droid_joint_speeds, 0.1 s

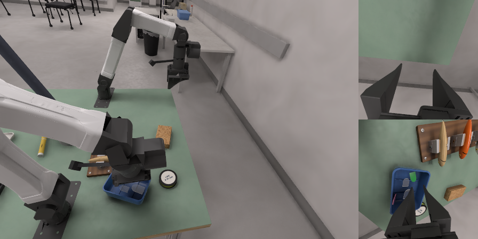R joints 5 -15 133 57 67 -1, 229 -221 66, 6 39 -92, -12 91 38, 24. L joints 1 23 79 76 89 1, 398 292 109, 3 -2 -100, 0 100 -2, 75. Camera 325 -536 567, 14 75 -64, 99 -9 11

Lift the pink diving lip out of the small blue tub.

[0.18, 0.18, -0.39, 0.38, 0.15, -0.27, 0.68, 0.00, 0.00, 0.00, 0.00, 0.00, 0.00, 0.00]
